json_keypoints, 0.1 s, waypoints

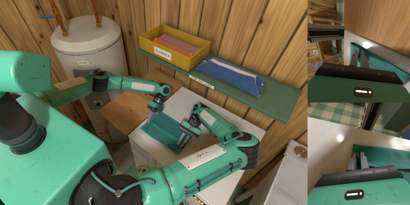R 507 -218 33, -72 14 -68, -10 95 30, 13. L 539 13 31, -73 4 -68, 68 -11 -73, 9. Base. Camera 52 -377 899, 54 39 -75, 56 -83 -3
{"right": {"points": [593.5, -234.7, 114.2, 508.5, -234.0, 28.0, 505.2, -202.7, 37.8]}, "left": {"points": [626.5, 8.0, 112.9, 548.9, 11.7, 20.3, 529.3, 14.8, 41.4]}, "base": [0.0, 0.0, 0.000]}

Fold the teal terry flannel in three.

{"right": {"points": [592.2, -235.1, 113.8, 508.1, -236.8, 26.0, 504.2, -199.3, 38.0]}, "left": {"points": [626.1, 7.6, 113.2, 552.0, 10.8, 16.8, 525.0, 15.1, 46.0]}, "base": [0.1, 0.2, 0.000]}
